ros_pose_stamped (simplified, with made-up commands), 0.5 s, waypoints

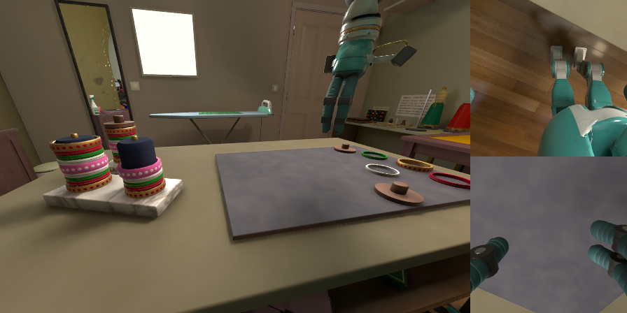R 341 -431 143, 0 1 -100, -25 97 1, 69, tips 0 -43 145, 12 43 146, -12 43 146. L 327 179 304, 0 0 -100, 0 -100 0, 126, tips 0 75 145, 12 -74 147, -12 -74 147. Base. Head -34 20. Camera 180 -52 192, 78 -53 -34, -56 -83 0
right_pose: {position: {x: 0.3415, y: -0.4310, z: 0.1426}, orientation: {x: -0.125, y: 0.992, z: 0.007, w: 0.003}}
right_gripper: {position: 0.0692}
right_thumb: {thumb_x: 0.0000, thumb_y: -0.0435, thumb_z: 0.1450}
right_index: {index_x: 0.0115, index_y: 0.0431, index_z: 0.1464}
right_middle: {middle_x: -0.0115, middle_y: 0.0426, middle_z: 0.1463}
left_pose: {position: {x: 0.3275, y: 0.1792, z: 0.3038}, orientation: {x: -1.000, y: 0.000, z: 0.001, w: 0.001}}
left_gripper: {position: 0.1261}
left_thumb: {thumb_x: 0.0000, thumb_y: 0.0751, thumb_z: 0.1454}
left_index: {index_x: 0.0115, index_y: -0.0740, index_z: 0.1466}
left_middle: {middle_x: -0.0115, middle_y: -0.0740, middle_z: 0.1466}
base: {forward: 0.0000, left: 0.0000, turn_left: 0.000}
head: {pan: -0.595, tilt: 0.350}

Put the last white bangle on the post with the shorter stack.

right_pose: {position: {x: 0.2752, y: -0.5896, z: 0.0616}, orientation: {x: -0.120, y: 0.993, z: 0.000, w: 0.007}}
right_gripper: {position: 0.0698}
right_thumb: {thumb_x: 0.0000, thumb_y: -0.0434, thumb_z: 0.1451}
right_index: {index_x: 0.0115, index_y: 0.0434, index_z: 0.1464}
right_middle: {middle_x: -0.0115, middle_y: 0.0430, middle_z: 0.1463}
left_pose: {position: {x: 0.3276, y: 0.1792, z: 0.3039}, orientation: {x: -1.000, y: 0.000, z: 0.001, w: 0.001}}
head: {pan: -0.592, tilt: 0.349}
